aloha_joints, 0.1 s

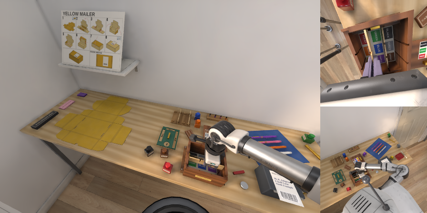R joints 84 103 -99 136 -88 74 -39, 558 -101 93, 0 -1 -100, 100 1 0, 3. Torso joints 655. Base. Camera 251 25 655, 72 22 -65, 30 -96 0
[1.465, 1.805, -1.730, 2.379, -1.528, 1.298, -0.688, 0.03, 0.655, 0.000, 0.000, 0.000]

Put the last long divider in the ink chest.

[1.462, 1.799, -1.744, 2.379, -1.542, 1.293, -0.684, 0.00, 0.655, 0.000, 0.000, 0.000]
